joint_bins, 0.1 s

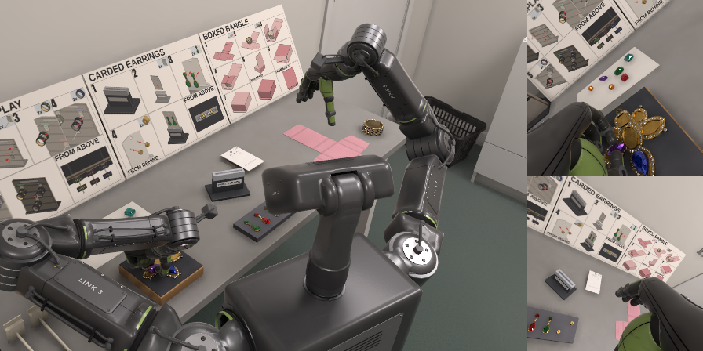R joints 109 52 -51 98 -99 115 -140, 438 -286 1173, 0 0 -100, 100 0 0, 96, tips 15 -12 123, 21 106 124, 4 106 125, -13 107 122, -28 104 102. L joints 113 38 -111 134 65 -87 115, 404 137 885, 0 0 -100, -95 -31 0, 3, tips 18 -34 106, 19 -58 108, 7 -45 63, -11 -43 56, -22 -42 51. Torso joints 305. Base. Camera -416 447 1790, 66 -47 -59, -53 -84 8

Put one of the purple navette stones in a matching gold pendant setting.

128 128 128 128 128 128 128 255 128 128 128 128 128 128 128 128 128 128 128 128 128 128 128 127 126 129 126 131 123 135 0 128 128 128 128 128 128 128 128 128 128 128 128 128 128 128 128 128 128 128
